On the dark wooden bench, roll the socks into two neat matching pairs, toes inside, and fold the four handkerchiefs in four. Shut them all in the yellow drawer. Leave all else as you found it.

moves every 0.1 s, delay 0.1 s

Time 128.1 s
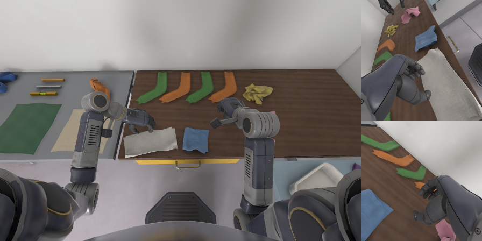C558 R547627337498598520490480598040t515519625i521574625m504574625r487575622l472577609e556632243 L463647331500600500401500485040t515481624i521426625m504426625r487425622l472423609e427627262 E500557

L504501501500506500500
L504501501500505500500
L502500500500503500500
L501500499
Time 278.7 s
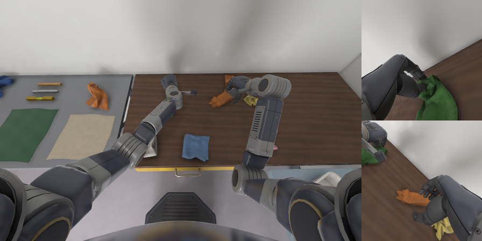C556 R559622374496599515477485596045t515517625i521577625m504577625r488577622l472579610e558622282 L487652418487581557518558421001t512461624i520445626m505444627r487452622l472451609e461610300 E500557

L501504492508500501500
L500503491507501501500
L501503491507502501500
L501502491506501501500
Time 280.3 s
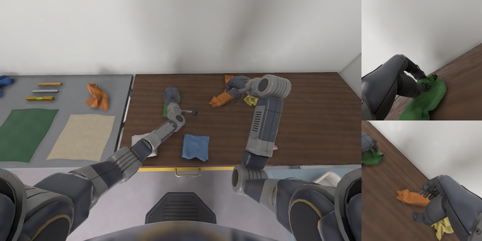C556 R559622374496599515477485596045t515517625i521577625m504577625r488577622l472579610e558622282 L490654407486564576511577437001t512461623i521445626m505443627r487452622l472451609e456617292 E500557

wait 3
Lt508463480
Lt506473487i499516492m499510494r500496500l499496501
L499499498t504494497i500501497m499499497r500490500l499490501
L500499498499500499500t503509501i501492499m499492498r500486500l500485500
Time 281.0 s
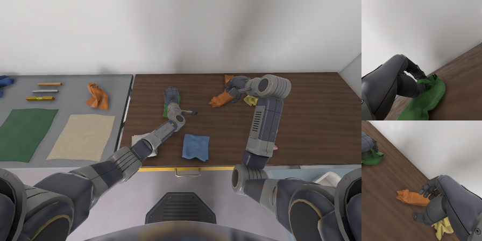C556 R559622374496599515477485596045t515517625i521577625m504577625r488577622l472579610e558622282 L490655407486564576511577437002t512460623i520444626m504443627r487450622l471448610e456617292 E500557

L500499497t503513501i501491499m500492499r501490499
L500499497499500500500t502513501i501492500m500493500r500491499
L499499498499500500500t501506500i500496500m500498500l501495500
Lt500501500i500500501r500497500
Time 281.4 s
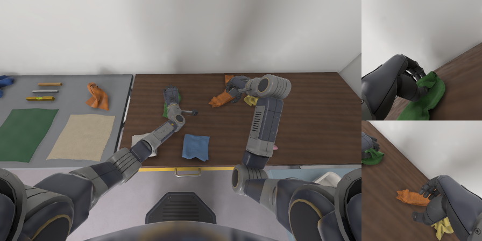C556 R559622374496599515477485596045t515517625i521577625m504577625r488577622l472579610e558622282 L490655407487565574512576436024t515473624i521434625m504434625r487436621l472435609e456617291 E500557

Li500501500
Lt500495500r500504500l500503500
Lt501489498i500503499m500502500l500504500
Lt501486496i499505498m500503499
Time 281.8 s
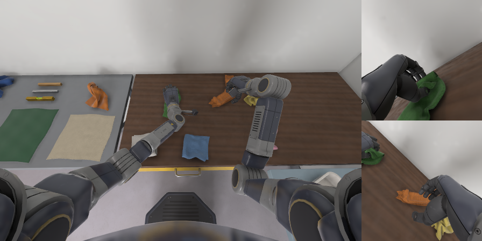C556 R559622374496599515477485596045t515517625i521577625m504577625r488577622l472579610e558622282 L490655407487566574512575435018t516468624i521435625m504435625r487437621l472435610e455617291 E500557

Lt501491497i500504499r500502500l500502500
Lt500498500i500501500m500501500l500502500
Lt499504502i500499501
Lt499505502i500498501r500501500
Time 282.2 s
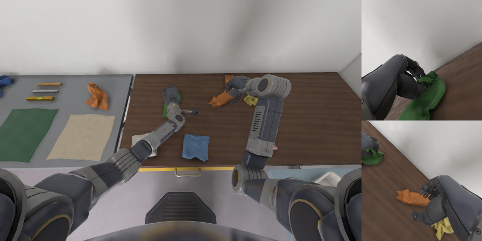C556 R559622374496599515477485596045t515517625i521577625m504577625r488577622l472579610e558622282 L490655407487566574512575435009t516462622i521438624m504437625r487439621l472438610e455617291 E500557

Li500499500r500502500l500501500
Ll500502500
Lt500502500
Lt500502501
Li500499501
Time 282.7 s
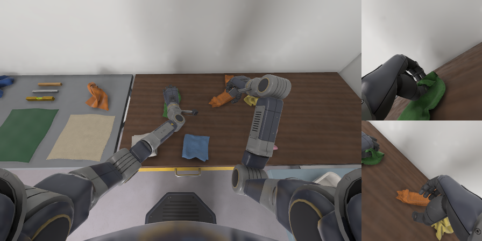C556 R559622374496599515477485596045t515517625i521577625m504577625r488577622l472579610e558622282 L490655407487566574512575435014t515466623i521437624m504437625r487441621l472440610e455617291 E500557

Lt500501501
L500499498t500501500
L500499497499500500500i500501500r500501500
L500499495
L500499495499500500500
